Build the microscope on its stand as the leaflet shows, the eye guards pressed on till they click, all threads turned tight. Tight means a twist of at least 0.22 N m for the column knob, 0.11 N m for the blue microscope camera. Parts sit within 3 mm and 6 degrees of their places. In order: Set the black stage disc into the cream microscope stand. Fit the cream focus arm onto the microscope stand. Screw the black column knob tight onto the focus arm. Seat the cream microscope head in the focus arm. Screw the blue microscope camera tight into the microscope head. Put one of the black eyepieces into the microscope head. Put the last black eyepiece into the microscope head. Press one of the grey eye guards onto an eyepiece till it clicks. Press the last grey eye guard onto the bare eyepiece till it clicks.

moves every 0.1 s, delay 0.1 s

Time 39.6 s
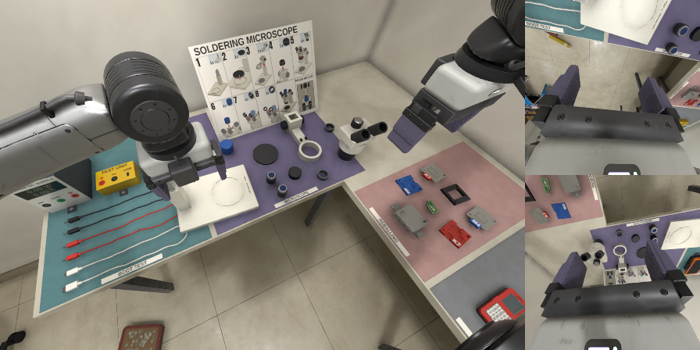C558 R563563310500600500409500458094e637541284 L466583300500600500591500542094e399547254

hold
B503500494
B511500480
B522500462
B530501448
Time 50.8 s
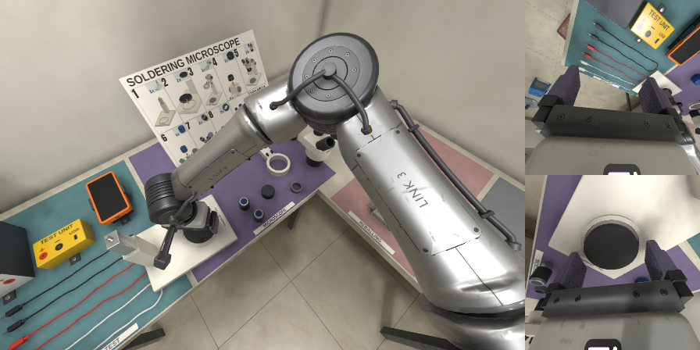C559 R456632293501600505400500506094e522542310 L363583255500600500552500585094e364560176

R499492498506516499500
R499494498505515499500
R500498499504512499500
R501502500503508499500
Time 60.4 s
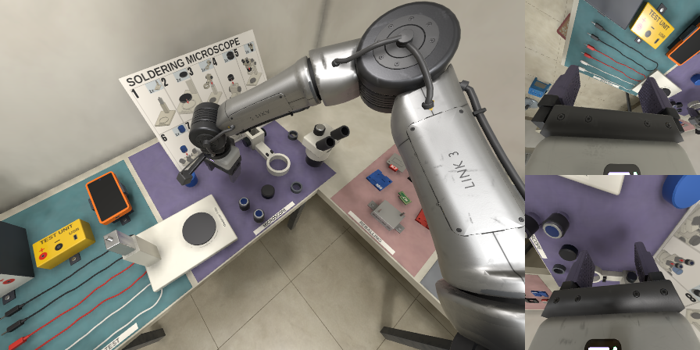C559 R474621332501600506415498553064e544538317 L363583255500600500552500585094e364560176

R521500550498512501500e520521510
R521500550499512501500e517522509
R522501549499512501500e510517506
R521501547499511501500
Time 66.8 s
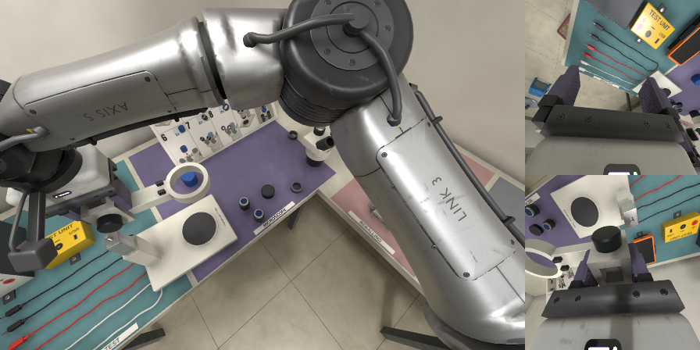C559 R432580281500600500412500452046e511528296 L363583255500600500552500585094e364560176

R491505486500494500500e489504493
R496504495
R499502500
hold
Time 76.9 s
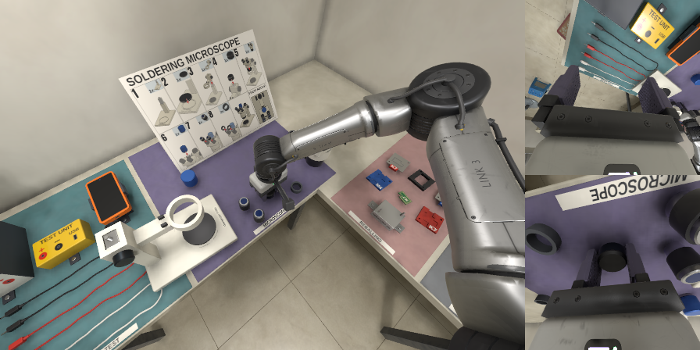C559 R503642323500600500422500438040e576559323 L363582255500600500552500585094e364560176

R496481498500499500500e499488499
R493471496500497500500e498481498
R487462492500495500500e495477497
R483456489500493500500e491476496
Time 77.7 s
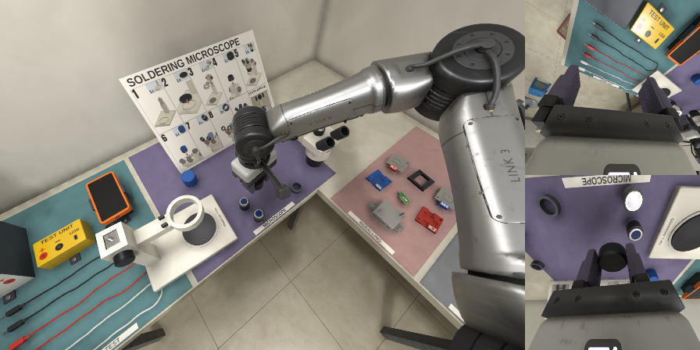C559 R492611316500600500433500426040e570541320 L363583255500600500552500585094e364560176

R478452486499490500500e483477492
R476456485500491500500e480478492
R471465482500491500500e473482492
R466475478500491500500
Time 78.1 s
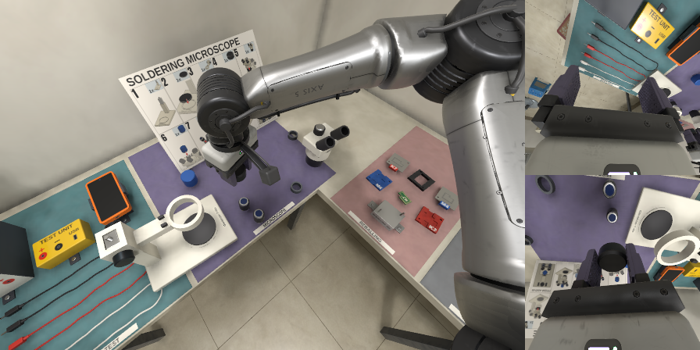C559 R484593310500600500443500418040e564533317 L363583255500600500552500585094e364560176

R460486474500491500500
R456494472500490500500
R454499471500490500500e451498488
R453500470500491501500e452499485
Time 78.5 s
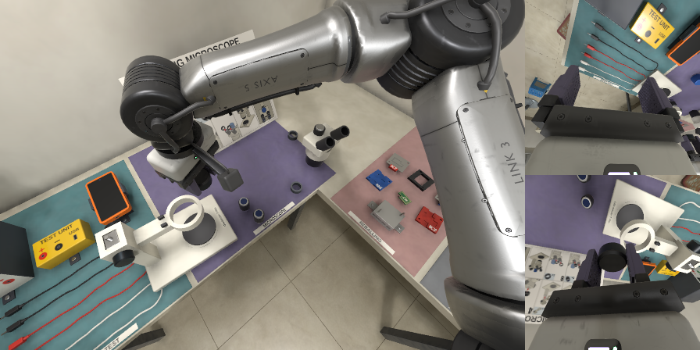C559 R467585299501600500455500411040e546530314 L363583255500600500552500585094e364560176

R453500470500491501500e452502483
R454501470500491501500e452504480
R455501471500491501500
R457502472500491501500
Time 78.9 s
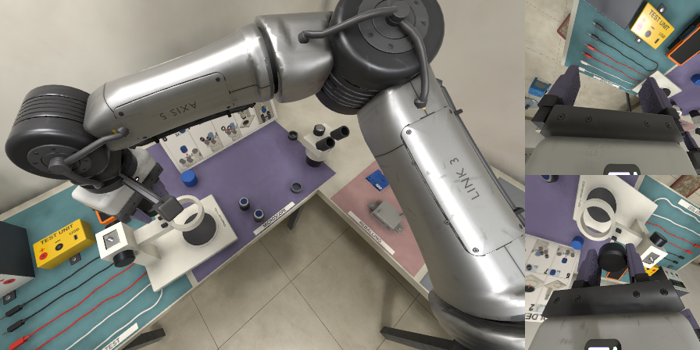C559 R443586285500600500470500405040e520531304 L363583255500600500552500585094e364560176

R465504478500493500500
R475506484500495500500
R486506491500497501500
R494505497
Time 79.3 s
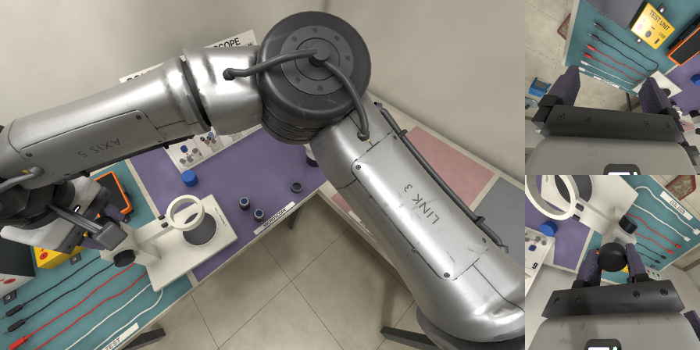C559 R430587276500600500479500402040e508535297 L363583255500600500552500585094e364560176

R498503500
hold
hold
hold
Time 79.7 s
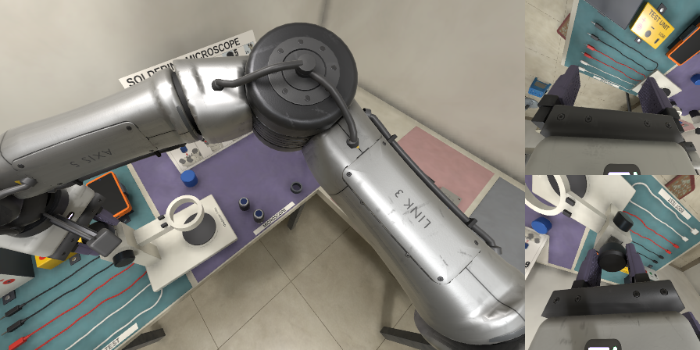C559 R429589275500600500480500402040e507535297 L363583255500600500552500585094e364560176

hold
R501501500501500500506
R500503500
R500506500
R500508500
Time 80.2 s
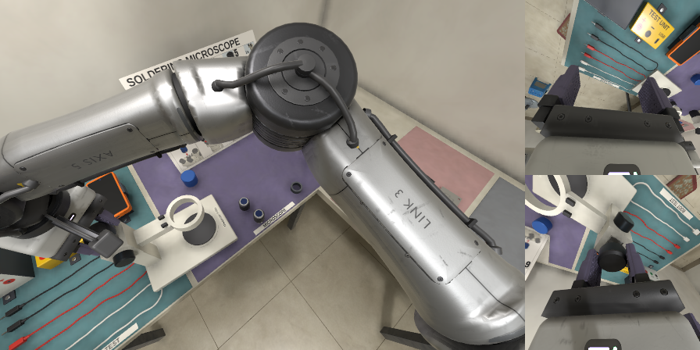C559 R429589275500600501480501402040e507535297 L363583255500600500552500585094e364560176

R500508500
R500508500
R500506500
R500503500
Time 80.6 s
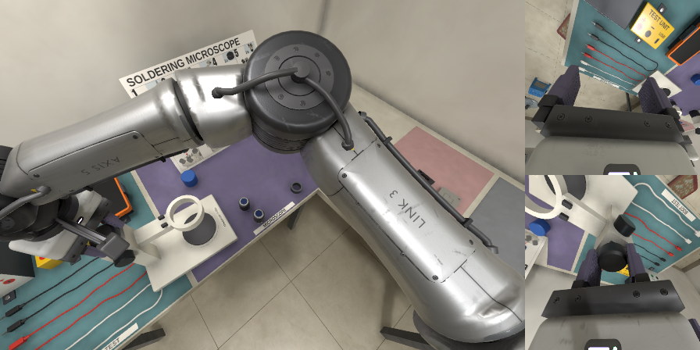C559 R429593275500600500480500402041e507537297 L363583255500600500552500585094e364560176

hold
hold
R500501500500522500500e499493496
R500501500500544500500
R500502500500551500500
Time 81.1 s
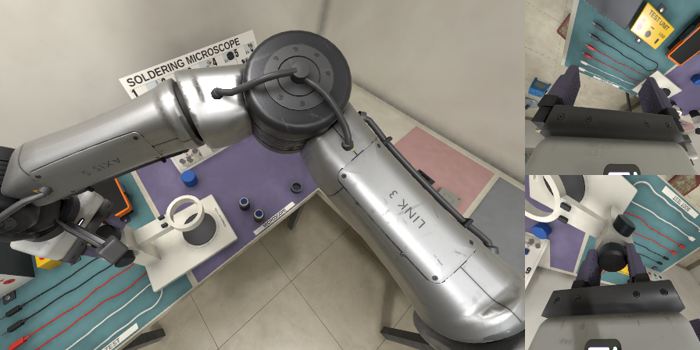C559 R429593275500600500467500406041e507536297 L363583255500600500552500585094e364560176

R500502500500552500500e499487492
R500502500500552500500
R500502500500552500500
R500502500500552500500
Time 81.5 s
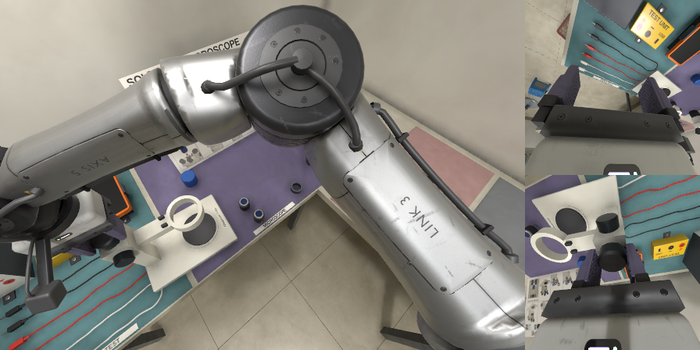C559 R429593275500600500410500456041e507531294 L363583255500600500552500585094e364560176

R500502500500552500500e499485489
R500502500500553501500
R500502500500553501500
R500502500500552500500e498486486
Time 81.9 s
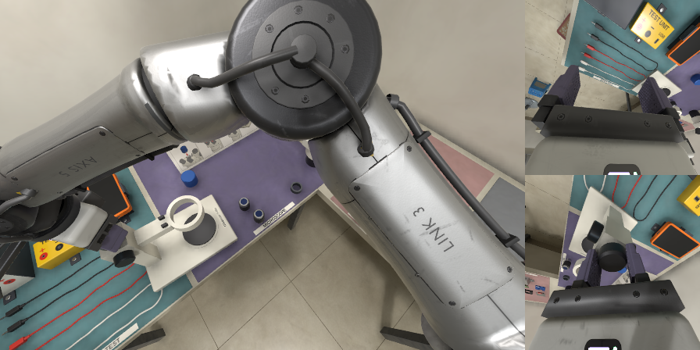C559 R429593275500600500409500542041e506524288 L363583255500600500552500585094e364560176

R500502500501552500500
R500502500501552500500e498492490
R500502500500552501500e500499499
R500502500501552501500e500499499
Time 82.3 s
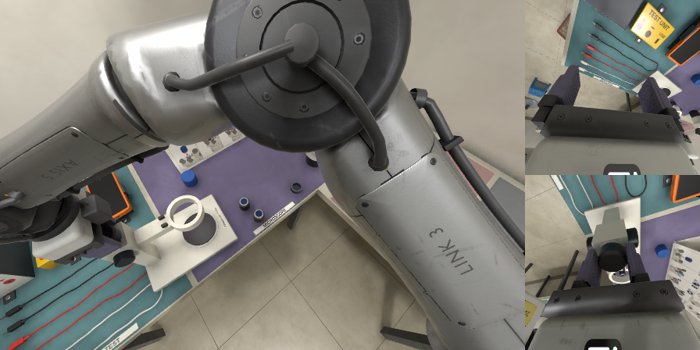C559 R429593275500600500466500594041e505520284 L363583255500600500552500585094e364560176

R500502500501552500500e499500499
R500502500500553500500e499501500
R500502500500553500500e499499498
R500502500501552500500e499500499
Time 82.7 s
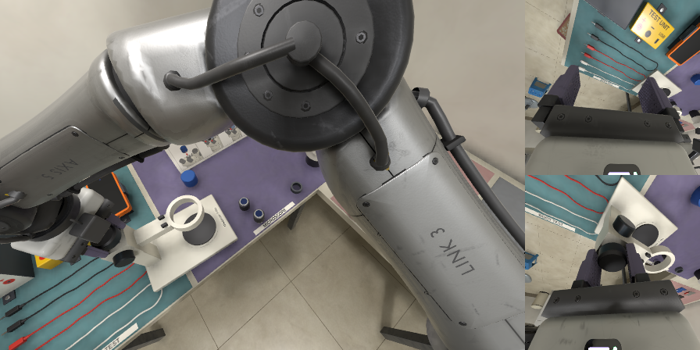C559 R429593275500600500534500594041e505520284 L363583255500600500552500585094e364560176

R500502500501552500500e499502501
R500502500500552500500e499501500
R500502500500552500500e499500499
R500502500500552500500e499501500
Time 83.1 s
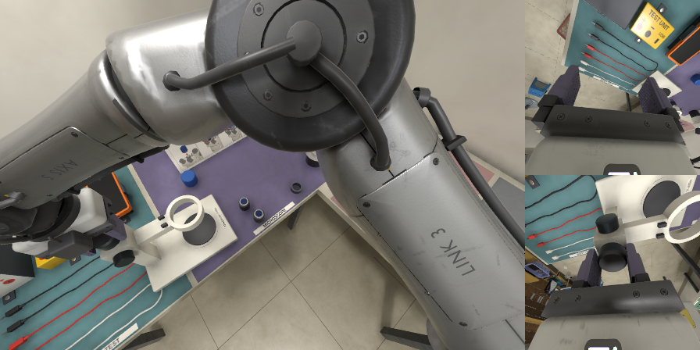C559 R429593275500600500591500542041e505519284 L363583255500600500552500585094e364560176

R500502500500552500500e499501500
R500502500500553500500e499501500
R500502500500552500500
R500502500500552500500
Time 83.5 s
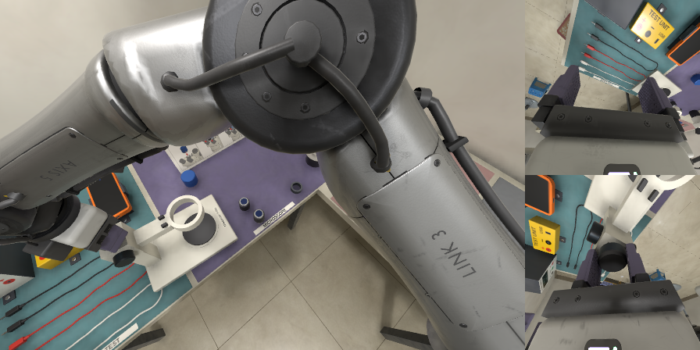C559 R429593275500600500594500465041e505519284 L363583255500600500552500585094e364560176

R500502500500549500500
R500502500500530500500
R500502500500511500500
hold
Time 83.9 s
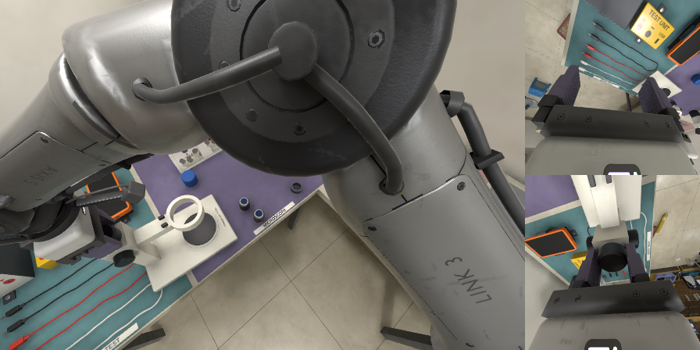C559 R429593275500600500554500416041e504515278 L363583255500600500552500585094e364560176

hold
R500502500500499500510
R500502500500495500509
R500502500500477500500
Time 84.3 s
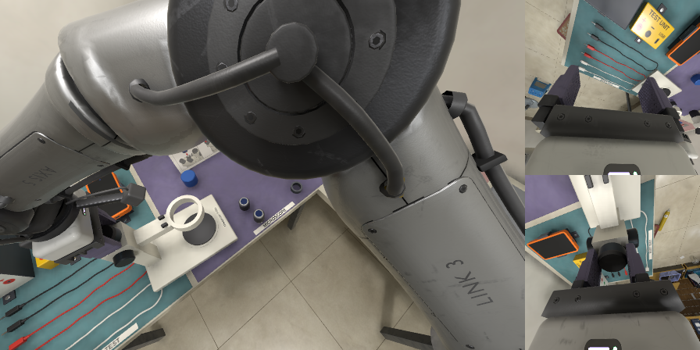C559 R429593275500600500553500415042e504515278 L363583255500600500552500585094e364560176

R500501500500458500500
R500500500500449500500
R500499500500448500500
R500499500500449500500
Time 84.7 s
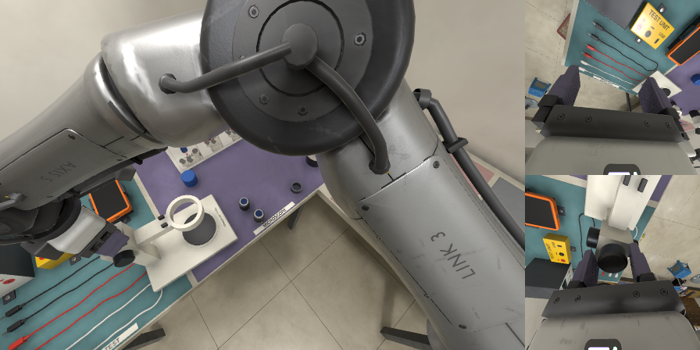C559 R429594275500600500592500462050e505519283 L363583255500600500552500585094e364560176

R500500500500449500500
R500501500500448500500
R500500500500448500500
R500500500500449500500
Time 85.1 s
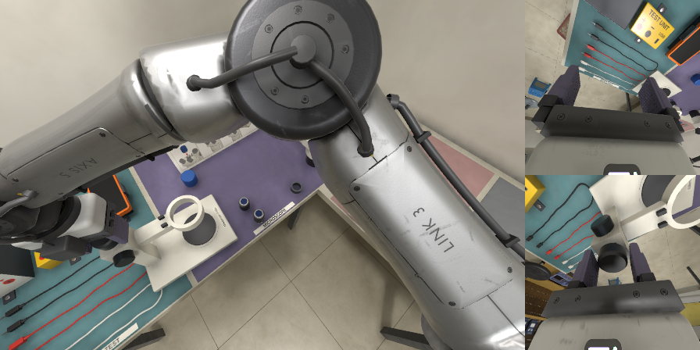C559 R429594275500600500593500538050e506526290 L363583255500600500552500585094e364560176

R500500500500449500500
R500500500500448500500
R500500500500448500500
R500500500500449500500
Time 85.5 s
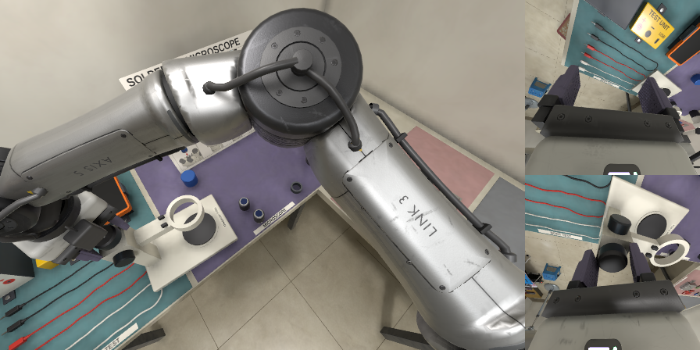C559 R429594275500600500530500595050e507533295 L363583255500600500552500585094e364560176

R500500500500449500500e500510505
R500501500500449499500
R500500500500448499500
R500500500500448500500
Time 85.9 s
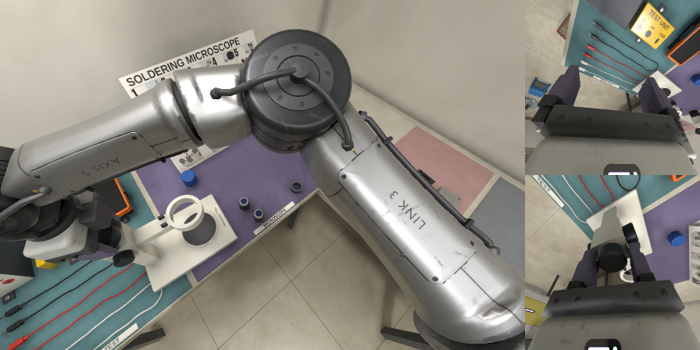C559 R429594275500600500463500593050e507537297 L363583255500600500552500585094e364560176

R500500500500449500500
R500500499500449500500
R500500500500448500500
R500500500500448500500e500507503
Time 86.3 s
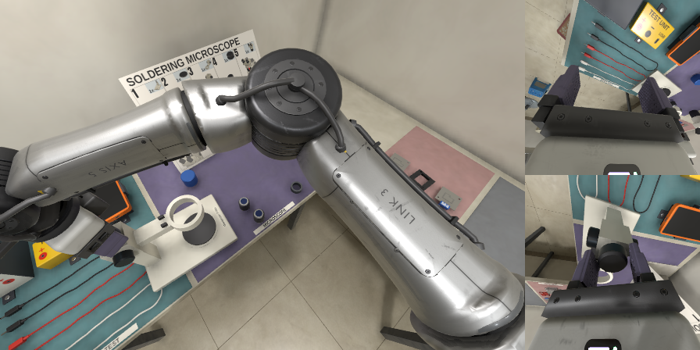C559 R429593275500600501405500531050e507543300 L363583255500600500552500585094e364560176

R500500500500452500488
R500500500500471500500
hold
hold
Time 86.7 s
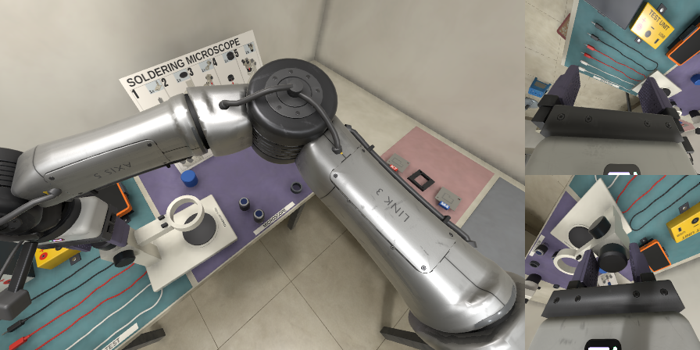C559 R429594275500600500401500486050e507545300 L363583255500600500552500585094e364560176

R500500500500504500500
R500500500500523500500
R500500500500544500500
R500500500500553500500
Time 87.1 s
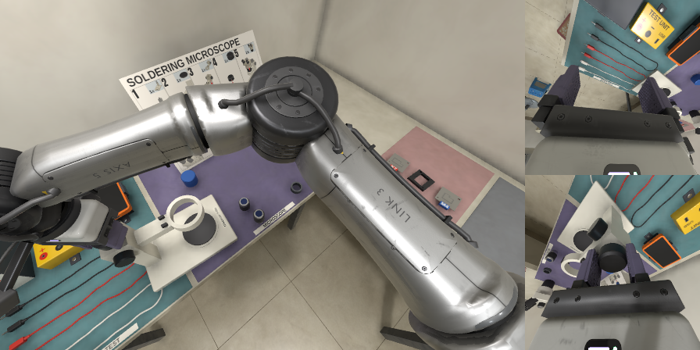C559 R429594275500600500402500520041e507544300 L363583255500600500552500585094e364560176

R500500500500555500500
R500500500500555500500e500487495
R500500500500555500500
R500500500500555500500
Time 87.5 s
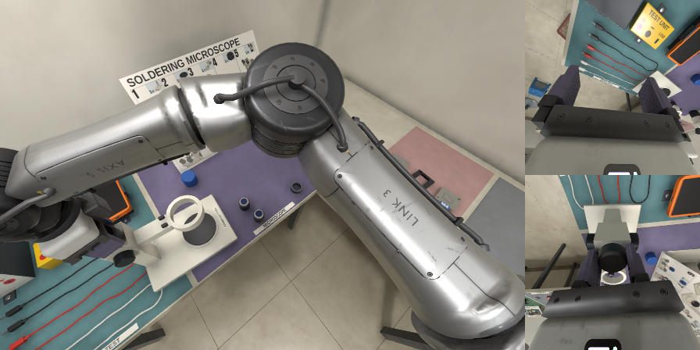C559 R429594275500600500449500586041e507539298 L363583255500600500552500585094e364560176

R500500500500555500500
R500500500500555500500
R500500500500555500500e500485492
R500500500500555500500
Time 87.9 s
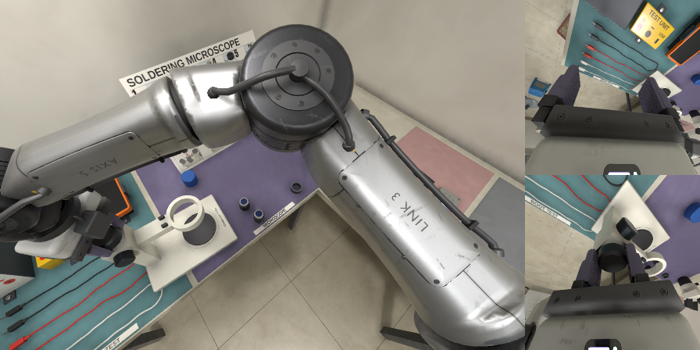C559 R429594275500600500519500598041e507535296 L363583255500600500552500585094e364560176

R500500500500555500500
R500500500500555500500
R500500500501555500500
R500500500501555500500
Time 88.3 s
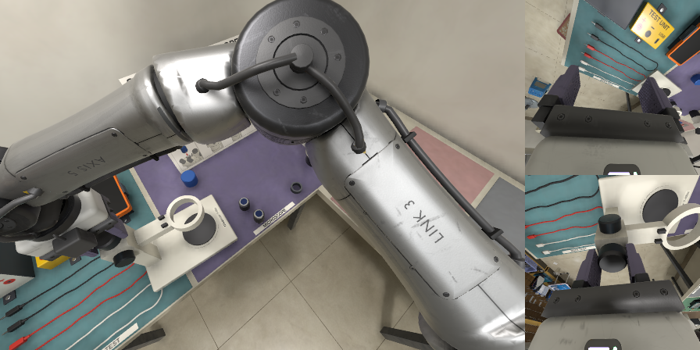C559 R429594275500600500590500543041e506528291 L363583255500600500552500585094e364560176

R500500499500555500500
R500500499500555500500e498483484
R500500499500555500500
R500500499500555500500
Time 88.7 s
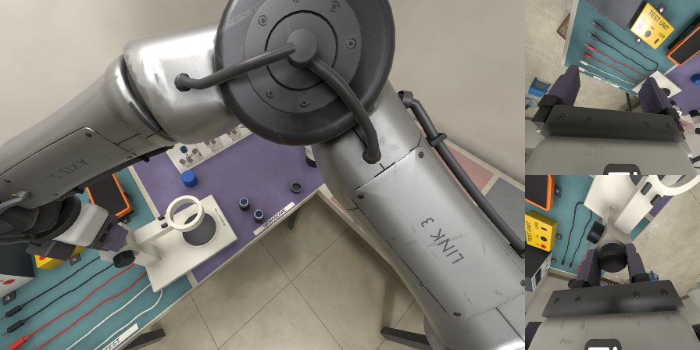C559 R429594275500600500596500472041e505522287 L363583255500600500552500585094e364560176

R500500500501551500500
R500500500501531500500
R500500500500511500500
hold
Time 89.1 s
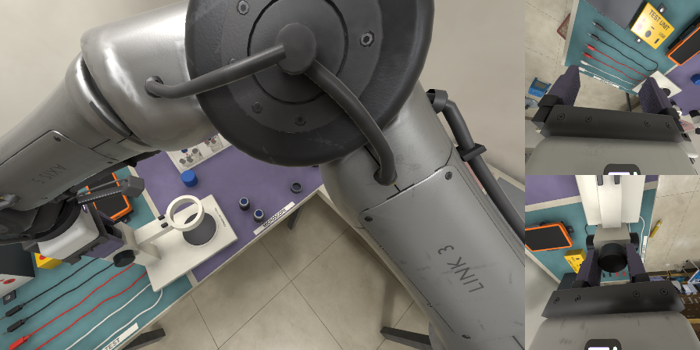C559 R429594275500600500564500423041e504517281 L363583255500600500552500585094e364560176

hold
R499500500500499501509
R499500500500495500500
R500500500500478500500
R500500500500460500500
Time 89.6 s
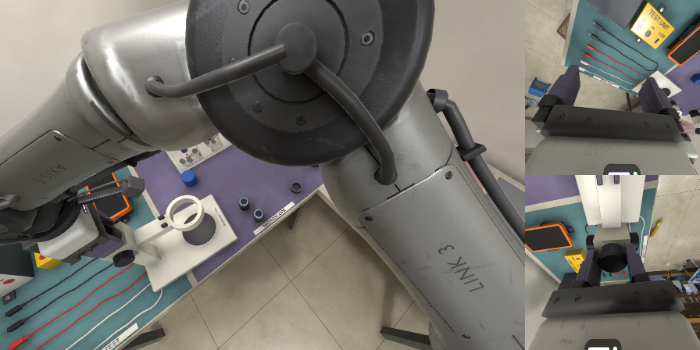C559 R429594275500600500569500428041e505518282 L363583255500600500552500585094e364560176

R500500500500451500500
R500500500500449500500
R500500500500450500500
R500501500500450500500
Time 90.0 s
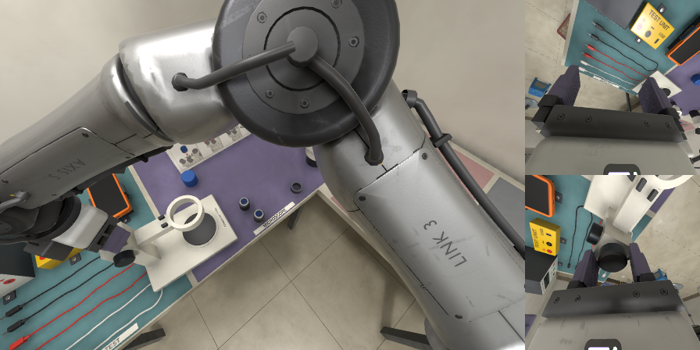C559 R429594275500600500598500483050e506522287 L363583255500600500552500585094e364560176

R500501500500450500500
R500500500500450500500
R500500500500450500500
R500500500500449500500
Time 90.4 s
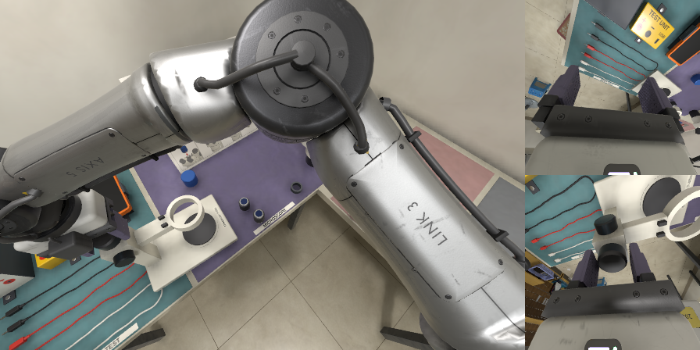C559 R429594275500600500583500555050e506529292 L363583255500600500552500585094e364560176

R500500500500449500500
R500500500500450500500
R500500500500450500500e500509505
R500501500500450499500
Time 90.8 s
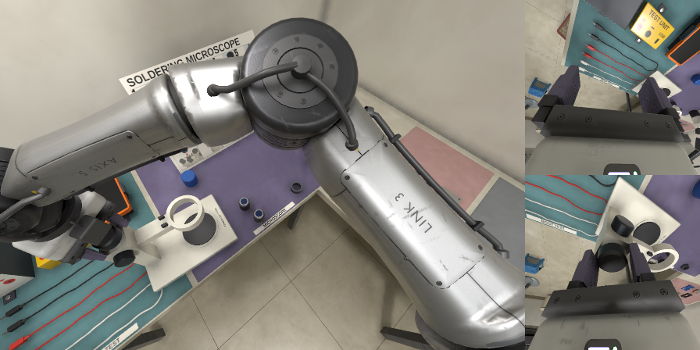C559 R429594275500600500522500598050e507535296 L363583255500600500552500585094e364560176

R500500499500450499500
R499500499500450500500
R500500500500450500500
R500501500500450500500
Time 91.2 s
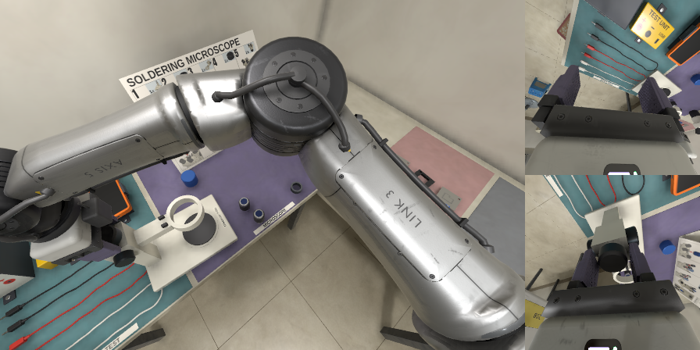C559 R429594275500600501448500586050e507539298 L363583255500600500552500585094e364560176

R500500500500450500500
R500500500500450500500
R500500500500449500500
R500500500500453499488
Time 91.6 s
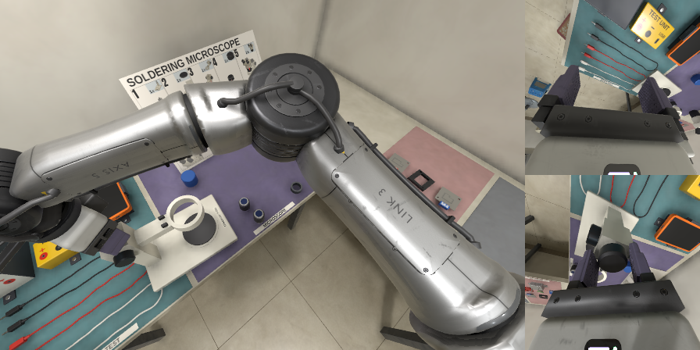C559 R429594275500600501404500527050e507544300 L363583255500600500552500585094e364560176

R500500501500472499500
R500500500500491500500
hold
R500500500500504500500
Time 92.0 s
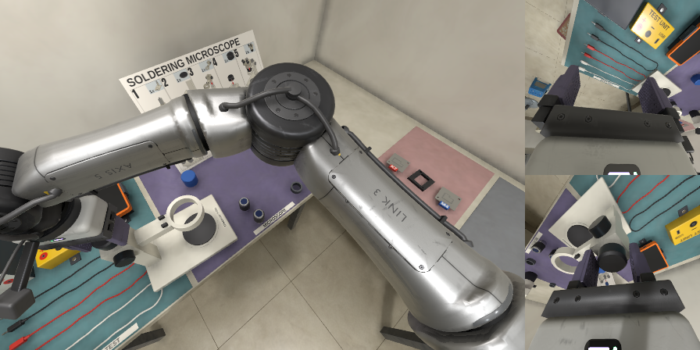C559 R429594275500600500402500482046e506546301 L363583255500600500552500585094e364560176

R500500500500523500500e500494498
R500500500500544500500
R500500500500553500500
R500500500500555500500
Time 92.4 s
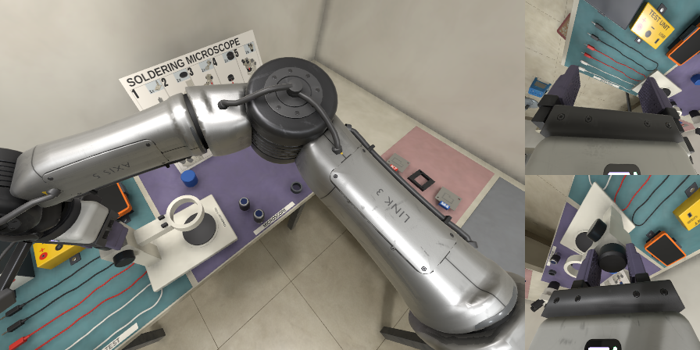C559 R429594275500600500401500516041e506544300 L363583255500600500552500585094e364560176

R500500500500555501500e501487496
R500500500500555501500
R500500500500555500500
R500500500500555500500
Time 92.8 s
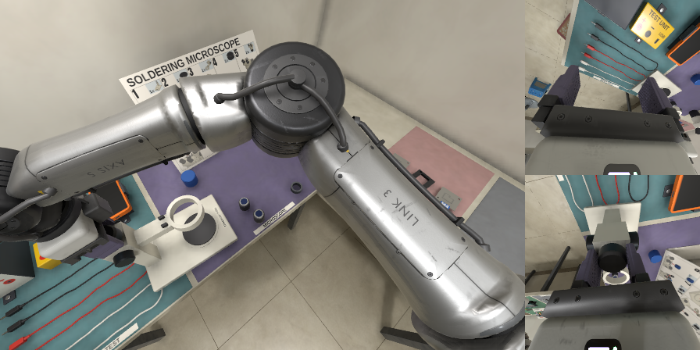C559 R429594275500600500446500584041e507539298 L363583255500600500552500585094e364560176

R500500500501555500500
R500500500500555500500
R500500500500555500500e500484491
R500500500501555500500
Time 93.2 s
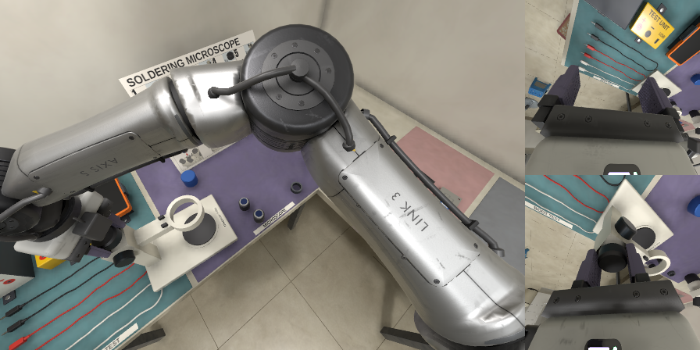C559 R429594275500600500535500594041e507533295 L363583255500600500552500585094e364560176

R500500500501555500500
R500500500500555500500
R500500500500555500500
R500500500501555500500
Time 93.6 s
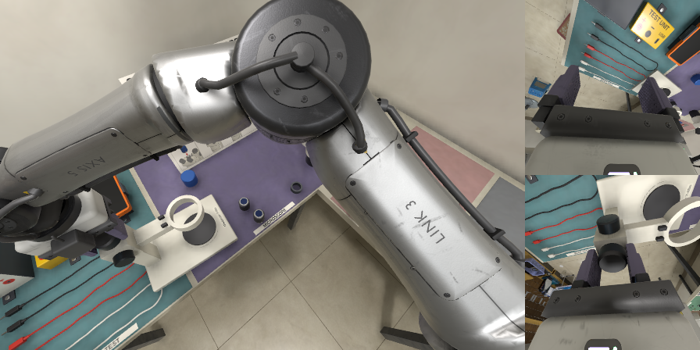C559 R429594275500600500589500546041e506528292 L363583255500600500552500585094e364560176

R500500500500555500500
R500500500500555500500
R500500500500555500500
R500500500500551500500
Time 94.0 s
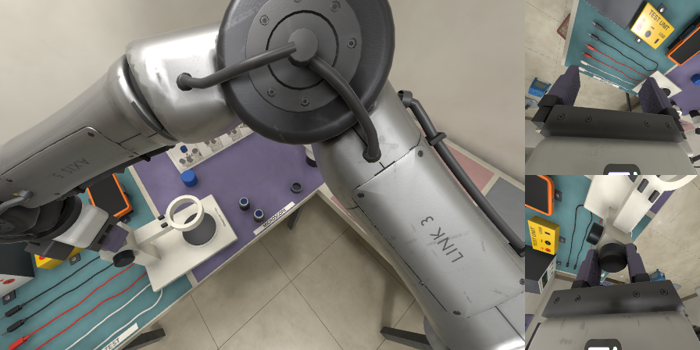C559 R429594275500600500590500456041e505520285 L363583255500600500552500585094e364560176

R500500500500532500500
hold
hold
hold
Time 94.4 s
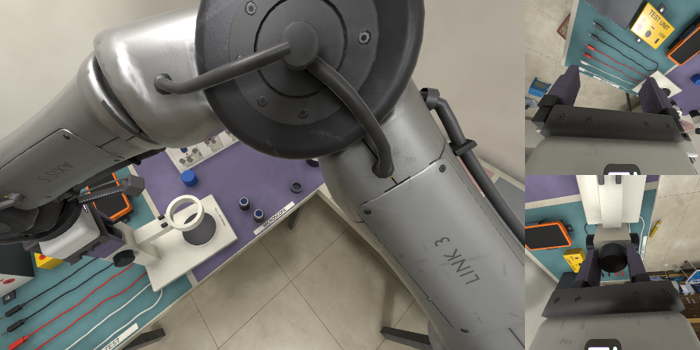C559 R429594275500600500566500425041e505518282 L363583255500600500552500585094e364560176

R500500500500499500510
R500500500500496500509
R500500500500478500500
R500500500500459500500
R500500500500451500500
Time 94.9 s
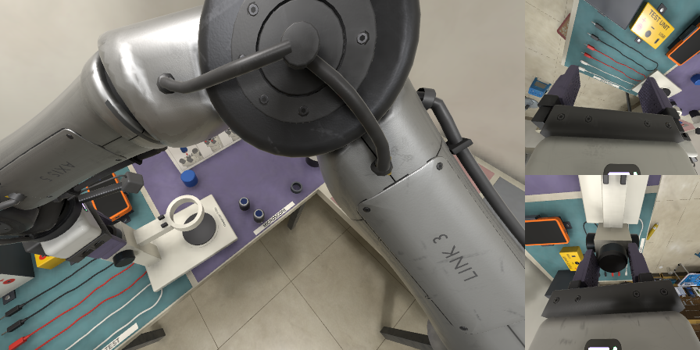C559 R429594275500600500582500442051e505521285 L363583255500600500552500585094e364560176

R500500500500450500500
R500501500500450500500
R500501500500450500500e501511509
R500500500500450500500
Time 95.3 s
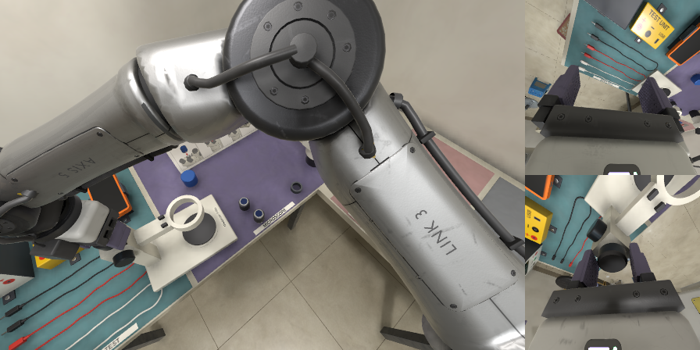C559 R429594275500600500599500514050e506526291 L363583255500600500552500585094e364560176

R500499500500450500500
R500500500500450500500
R500500500500450500500
R500501500500450500500
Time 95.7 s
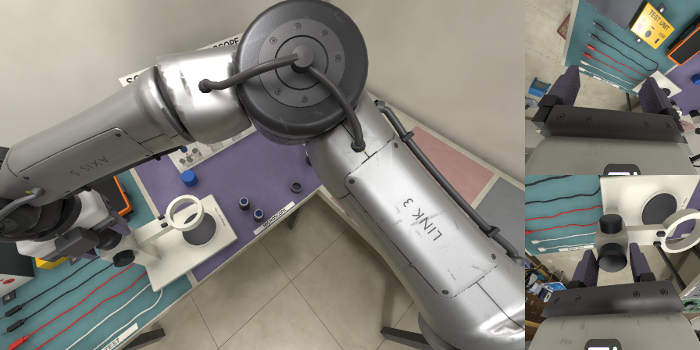C559 R429594275500600500562500579050e507532295 L363583255500600500552500585094e364560176

R500500500500450500500
R500500500500450500500
R500500500500450500500
R500501500500450500500
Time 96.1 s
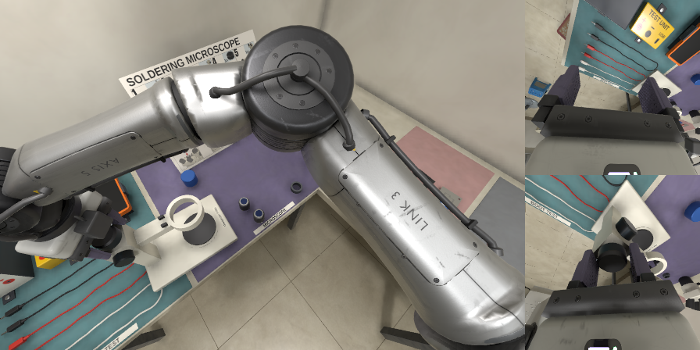C559 R429594275500600500500500600050e507536297 L363583255500600500552500585094e364560176

R500500499500450500500e499507503
R500500499500450500500
R499500500500450500500
R500501501500450500500
